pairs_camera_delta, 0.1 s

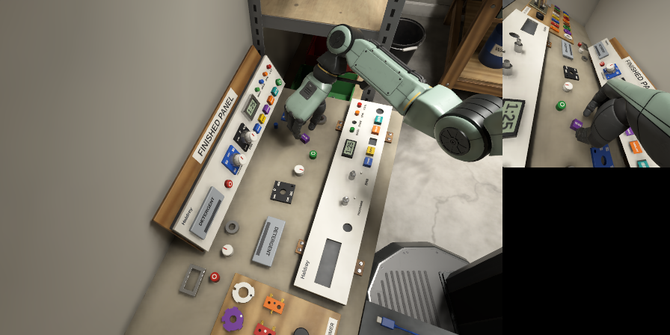R 157 -109 918, 9 49 87, -82 54 -22, 16, tips 19 31 149, 20 81 151, 8 52 90, -13 48 80. Camera 1646, -10 -51 -85

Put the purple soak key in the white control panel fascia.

position x=+1 y=+3 z=+5 rotation rx=-1.5 ry=-0.3 rz=-2.5 grip=+1 thumb thumb_x=+0 thumb_y=-1 thumb_z=+0 index index_x=+0 index_y=+0 index_z=+0 middle middle_x=+0 middle_y=+0 middle_z=-1 ring ring_x=+0 ring_y=+0 ring_z=+0
